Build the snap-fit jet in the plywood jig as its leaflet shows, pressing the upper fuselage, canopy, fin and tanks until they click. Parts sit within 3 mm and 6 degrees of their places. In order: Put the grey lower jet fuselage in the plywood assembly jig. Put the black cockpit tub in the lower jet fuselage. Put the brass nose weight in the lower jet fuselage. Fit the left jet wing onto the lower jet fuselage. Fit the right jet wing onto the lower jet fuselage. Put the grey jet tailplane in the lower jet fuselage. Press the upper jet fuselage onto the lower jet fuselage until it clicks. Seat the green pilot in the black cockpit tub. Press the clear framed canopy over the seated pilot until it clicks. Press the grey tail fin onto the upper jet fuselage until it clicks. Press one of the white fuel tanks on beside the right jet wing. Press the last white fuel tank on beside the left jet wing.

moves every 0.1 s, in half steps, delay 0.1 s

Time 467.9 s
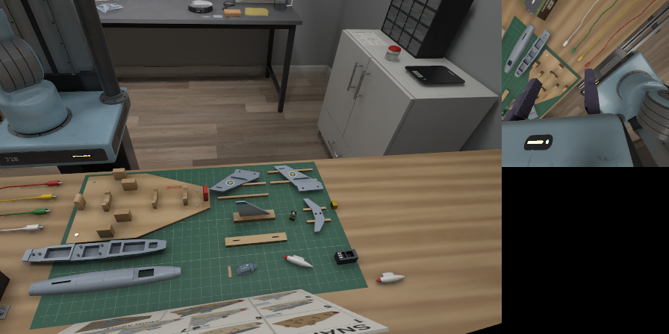C544 R375573367477591466411494544072e338493441

hold
B500503500
B500510500
B500521500
B500531500
B500541500
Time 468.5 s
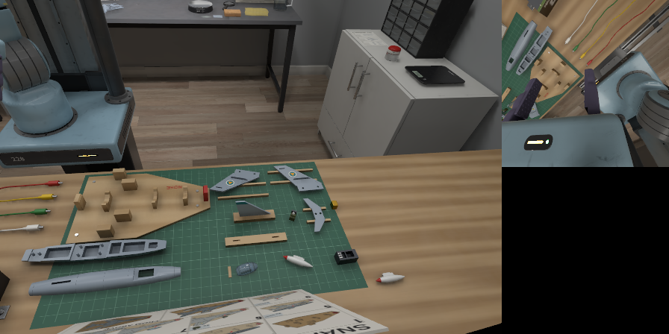C544 R381573368477591466411494544072e342493441

B500549501
B499556501
B499560500
B500564500
B500566500
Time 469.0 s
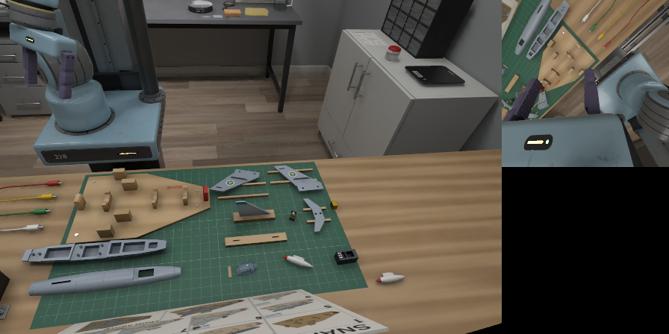C544 R413573373477591466411494544072e375493446

B500566501
B500564501
B500561500
B500557500
B500550500
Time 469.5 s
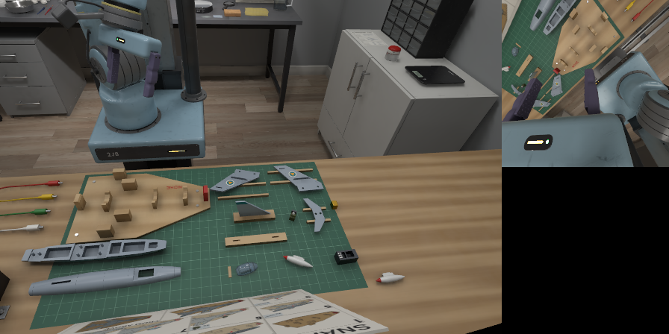C544 R444573377477591466410494544072e403493450

B500542501
B500534500
B500524500
B500513500
hold
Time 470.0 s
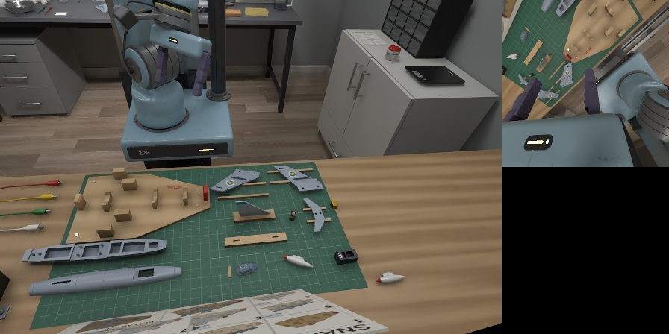C544 R463573379477591466410494544072e424493452

hold
hold
hold
hold
R497488499
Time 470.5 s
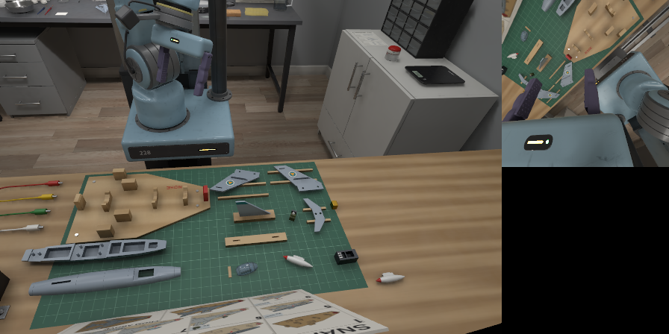C544 R463573379477591466410494544072e425493452

R494482494500504500500
R479498473496516501500
R466522452490528503491
R459550442489536506500
R454572441489538506500
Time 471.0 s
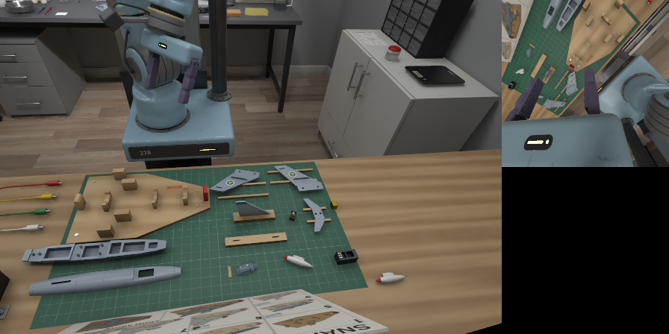C544 R458574372471589466418495557065e428493450

R454586441489538506500
R455588445490536507500
R456590447490536507500
R456592447492536507500
R458594446492534509500
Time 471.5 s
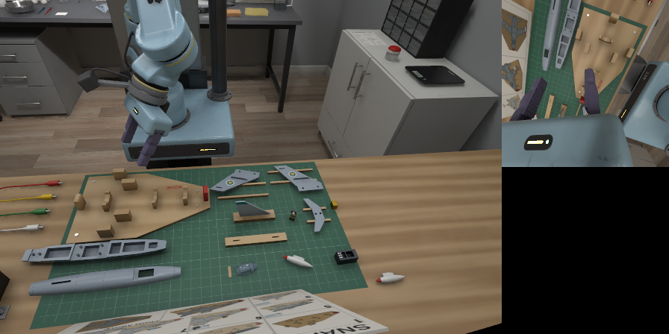C544 R444600355452584473446497584063e453495420

R459590450492534509500
R459590450492534509500
R458592448492534509500e568576382
R461590449495534510500e559584387
R463582455495532510500
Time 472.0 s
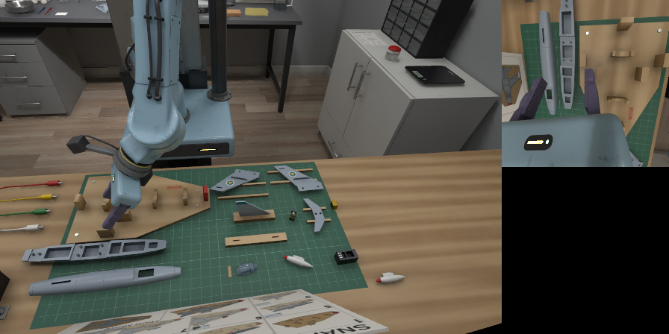C544 R433624341438577486476498597063e471513387

R470572463496524508500
R479560473497514505500
R491538486498506501500
R499520496
R500508500500500500500
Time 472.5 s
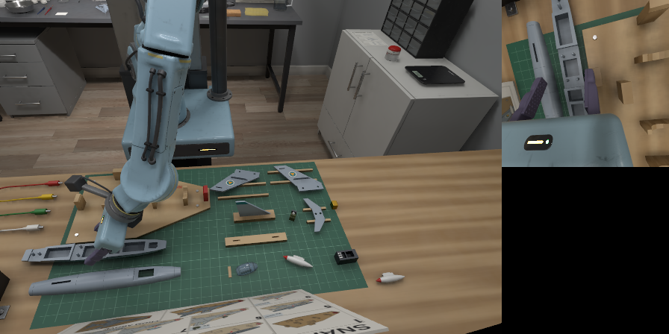C544 R428637336434575493489500599063e474526374

hold
hold
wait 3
R497514499499500498487
R494524495
R489540491
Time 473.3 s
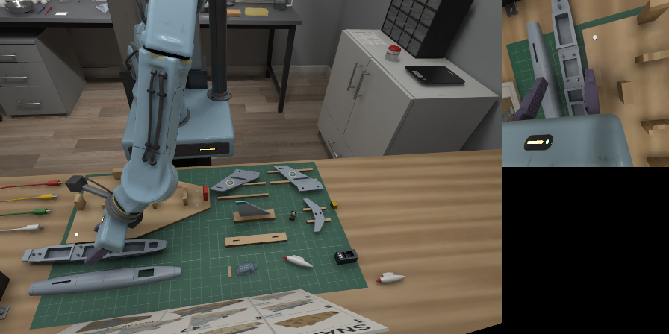C544 R428637336434574493489500599051e475527373

R486554488499500498500
R485560486
R498504494502500499500
hold
hold
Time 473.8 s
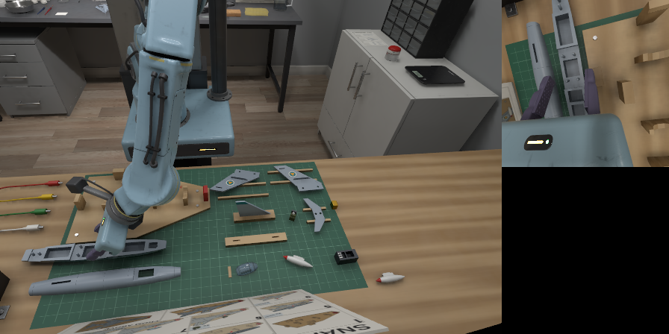C544 R428637335432573495490498599050e475527373

hold
hold
R502498499497500499505
hold
hold
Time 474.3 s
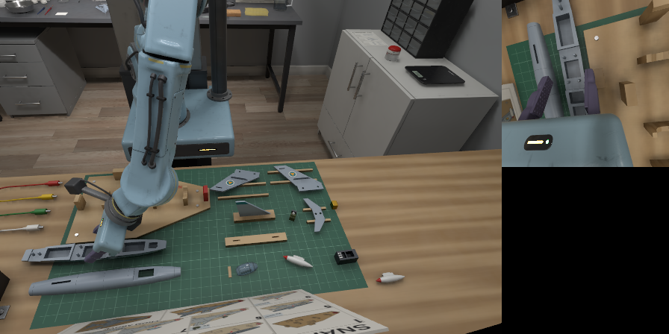C544 R428638335433574493490499599055e475527373

hold
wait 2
R500494500
R500484500
R500474500
R500472500
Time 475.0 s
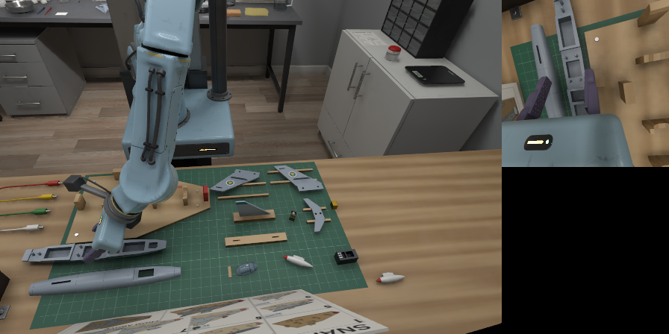C544 R428635335433574493490500599055e474525375

R498478501
R498488501
R500494500
hold
hold
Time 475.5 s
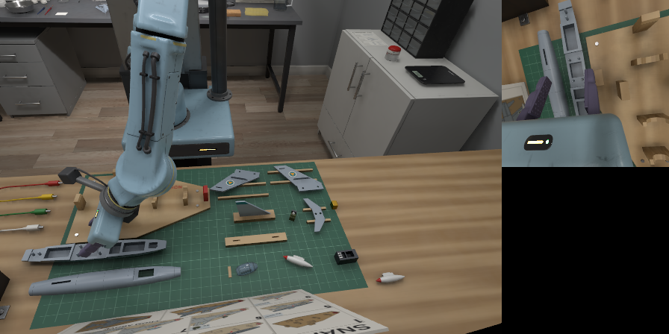C544 R428631335433574493490500599055e472522377

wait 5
R506504500500500500492
R515510502
R525520500
R531528499
R534534500499498498500
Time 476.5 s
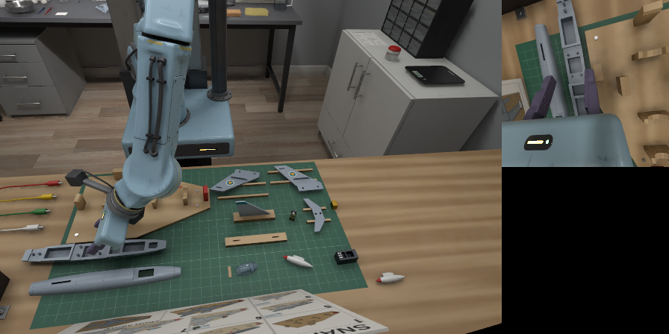C544 R431634335433574493490499599047e474524376

R532536501
R521536500
R508534499
R503526501
R500514500
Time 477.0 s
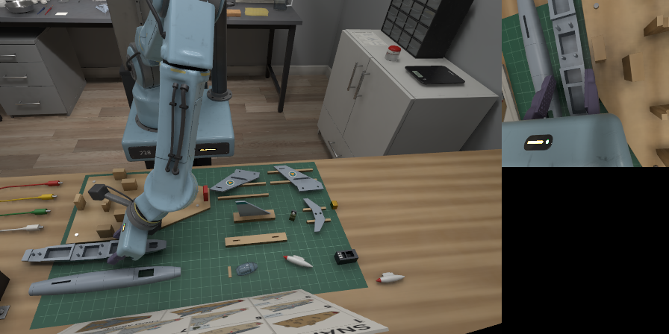C544 R437643335434575493489500599047e480531372

hold
hold
R500500500500500500460
R500500500500500500460
R502500499500500500460
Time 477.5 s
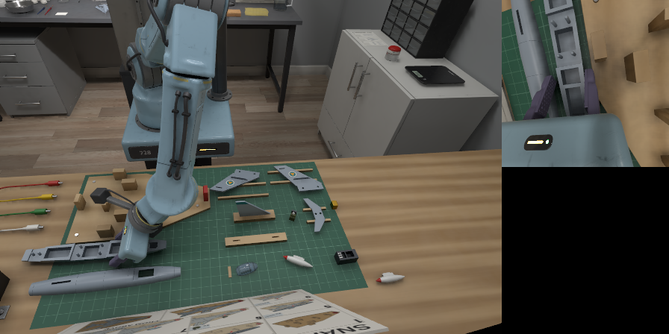C544 R437645335434575493489500599047e481532371

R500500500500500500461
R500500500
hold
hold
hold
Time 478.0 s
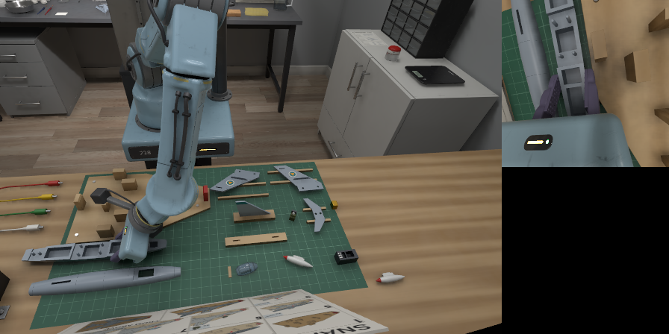C544 R437645335434575493489500599036e481532371

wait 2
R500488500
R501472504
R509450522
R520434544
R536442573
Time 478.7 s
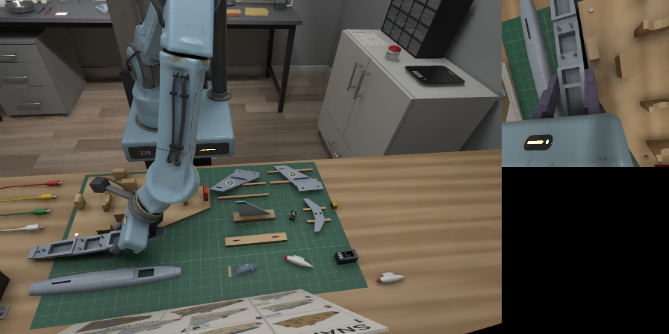C544 R439637338434575493489500599038e479527375

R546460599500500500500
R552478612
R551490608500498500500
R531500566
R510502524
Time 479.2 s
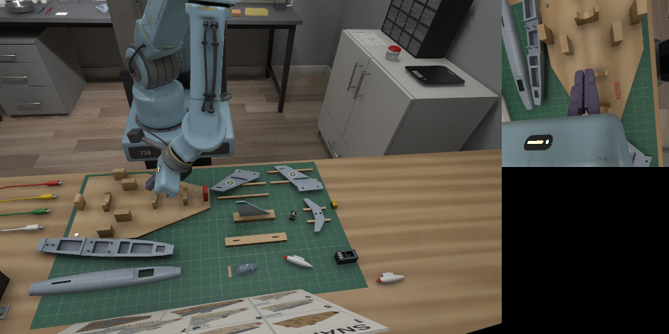C544 R451629363434575491487501599000e483514394

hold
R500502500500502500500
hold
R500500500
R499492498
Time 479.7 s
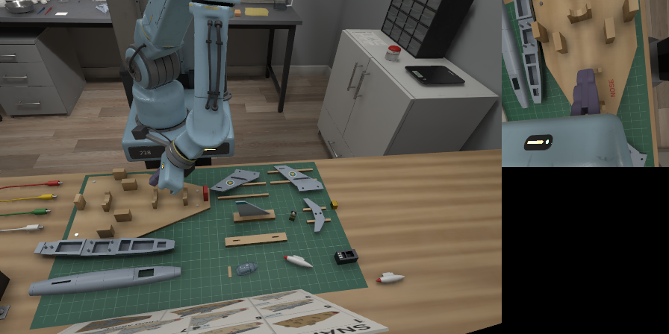C544 R451629364434575492488501599000e484514396

R499482496500500500540
R492482473500502500540
R481492439500504500540
R474512412500508500540
R471530402500508500540
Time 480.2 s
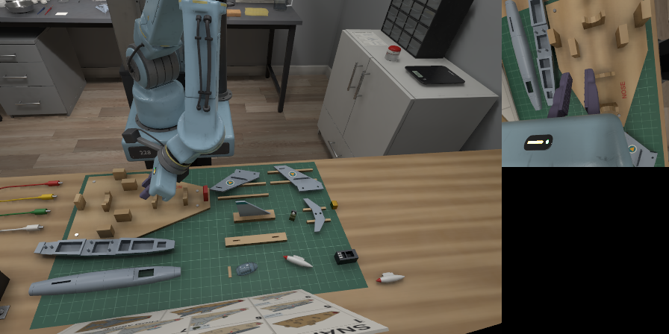C544 R448627353434575494491500600035e480515391

R474542412500506500529
R480546435500504500500
R490538463500502500500
R498526486
R499514498
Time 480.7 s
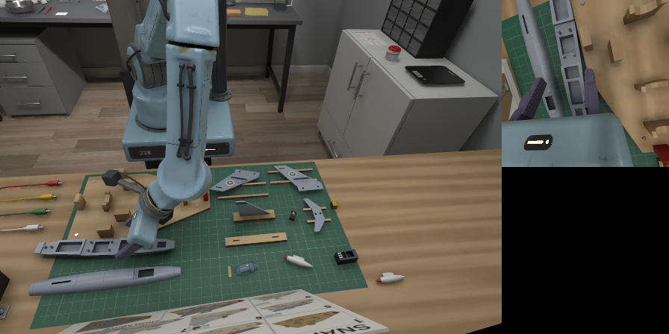C544 R443637338434575497495500600064e479525378

hold
hold
hold
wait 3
R497508499500500500487
R494516495
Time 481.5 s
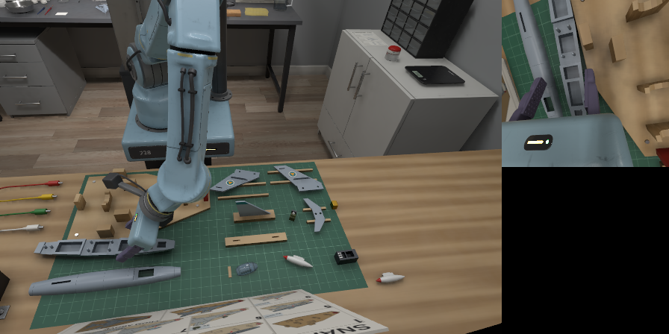C544 R443638338434575497495500600064e480527377

R491526492
R489530493
R494524495
R499514496
hold
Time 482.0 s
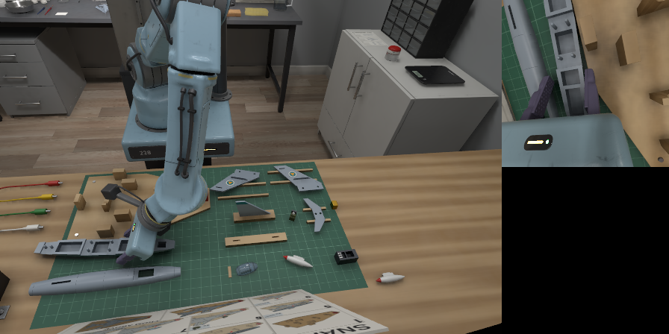C544 R441644337434575497495500600051e481532372

hold
R500500500500502500460
R500500500500502500460
R500500500500500500460
R500500500500500500460
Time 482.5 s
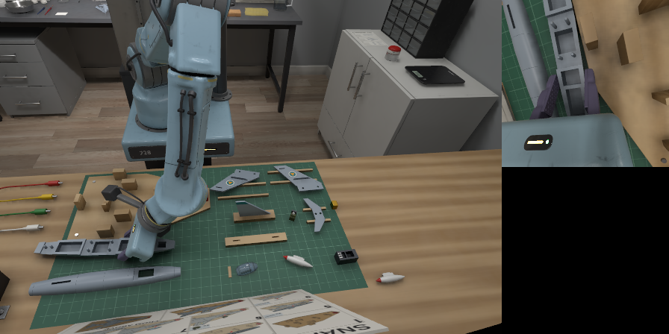C544 R441645337434575497496500600038e481532372

hold
hold
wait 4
R501490502
R501480502
R498464501
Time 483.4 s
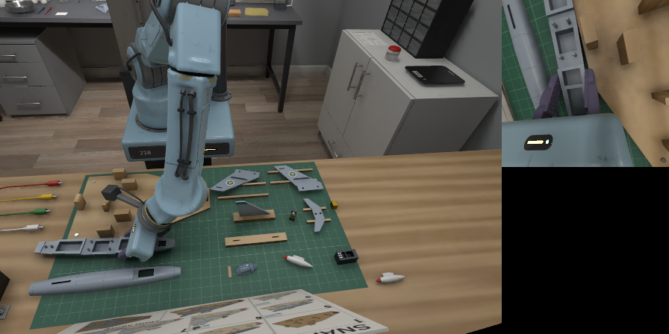C544 R441643337434575497496500600037e481531373

R500454500
R500458500
R500472500
hold
R500496500
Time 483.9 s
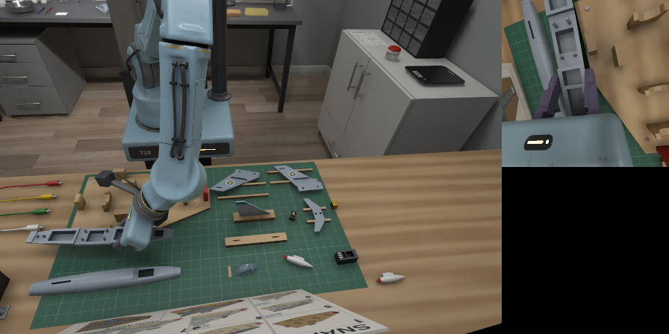C544 R441634337434575497496500600037e477524377

hold
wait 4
R500490500
R501478504
R509468529500498500500
R519468555500496500500
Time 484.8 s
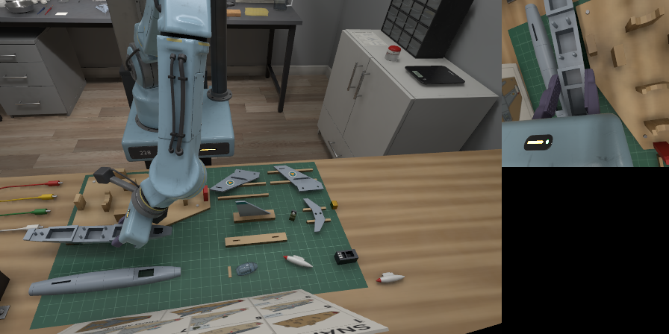C544 R441631338434575497496500600037e477521381

R529476579500494500500
R533490592500494500500
R533504599501494502500
R531512593501494502500
R525524572502496499500
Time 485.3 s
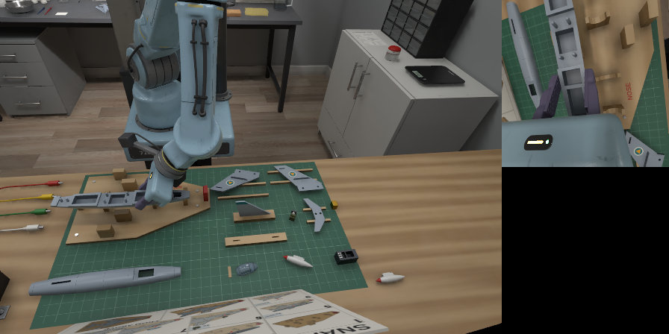C544 R449627358434575493491500600037e480514393

R518532549502498499500
R509528522
R502518508
hold
hold
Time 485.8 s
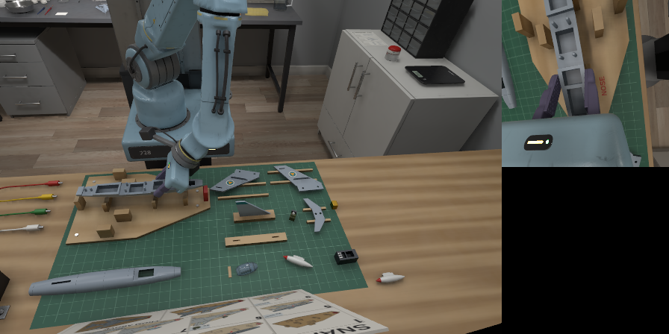C544 R453634369434575493488500599037e487517395

hold
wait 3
R502502499
R500508500
R500510500
R499508498
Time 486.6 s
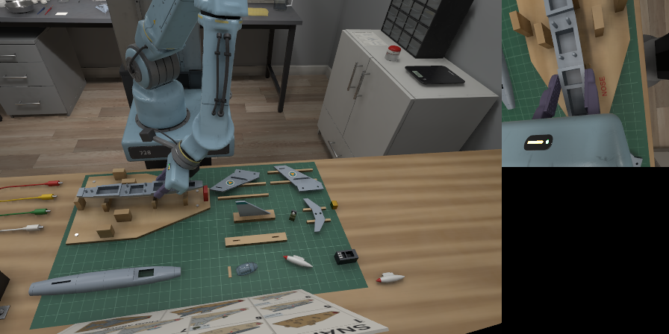C544 R453635369434575493488500599037e488517394

R499506498498498501500
R500506500
R500504500
R500504500
R500506500
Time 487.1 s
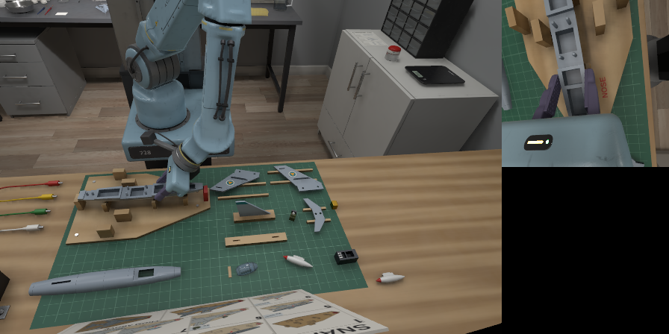C544 R452637369434575491487500599037e490519393

R500510500
R500510500
R500508500
R500504500
R500504500
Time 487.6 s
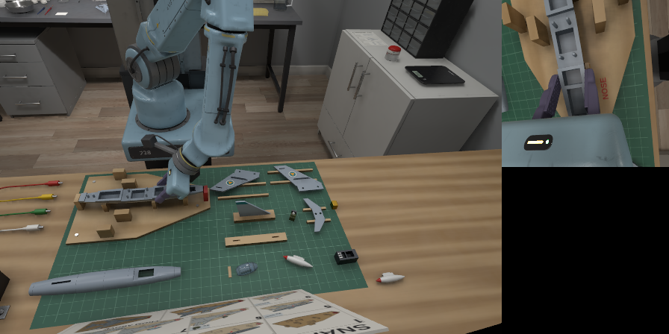C544 R452639369434574492488500599037e491521392

hold
hold
R499502498502500499510
R499502498502500499507
hold
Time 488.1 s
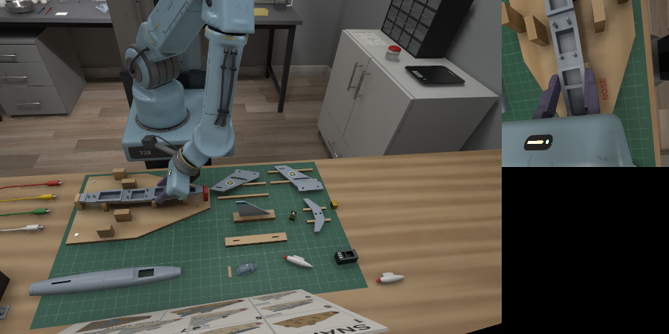C544 R452639369434574492488500599037e491522391

hold
hold
hold
hold
R500500500
R501500502
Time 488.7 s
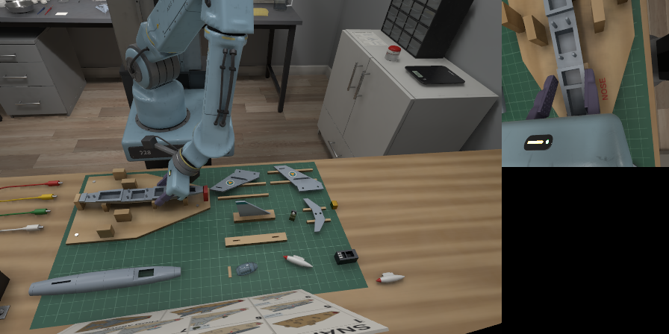C544 R452639369434574493488499599044e491522391

hold
hold
hold
R500488500
R502476499498502501500
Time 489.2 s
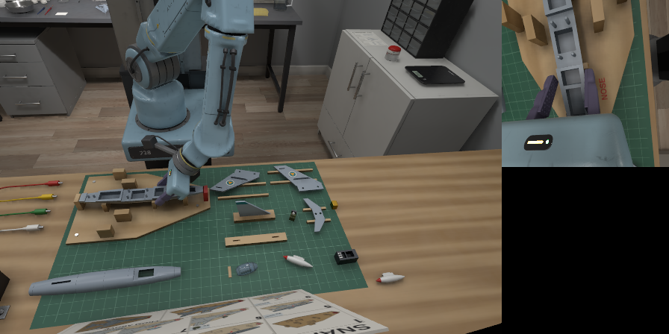C544 R453638370434575492488500599044e491521392

R517462493498512501500
R535454485500524500500
R550460480500542500500
R562474478501558502500
R572486475501564502500
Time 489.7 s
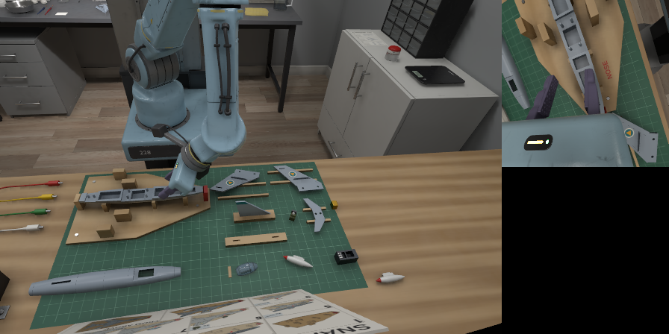C544 R461629366434574507512501599044e484516394

R574490475501566502503
R574492477501566502500
R576494474503566501500
R574496475502566499500
R573498473500566500500
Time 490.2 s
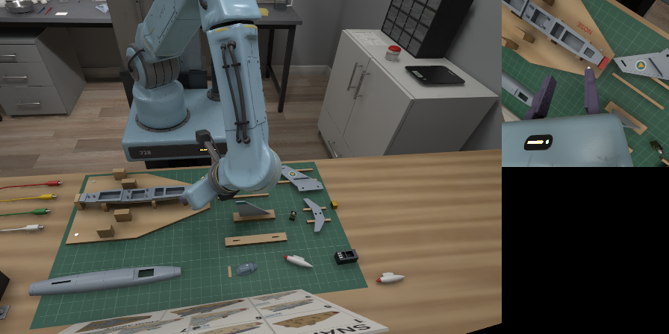C544 R481626360449573545567500575047e486524384

R577498471501566502500
R579500471503566501500e511540469
R579502471502564499500
R580502468500566500500
R578502467500566500500
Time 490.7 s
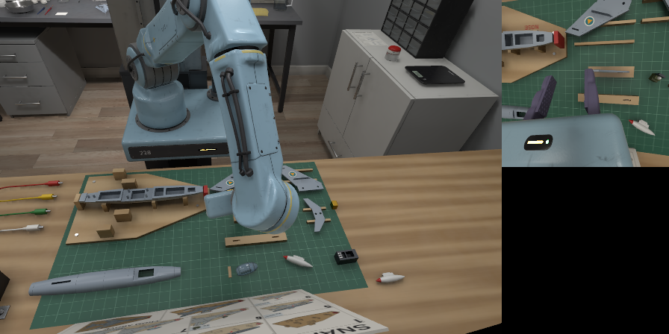C544 R503625352484572567597500523047e488534375

R580504468502566499500
R582504466502566499500
R577506465500566500500
R579506465500566500500
R581506464502568499500
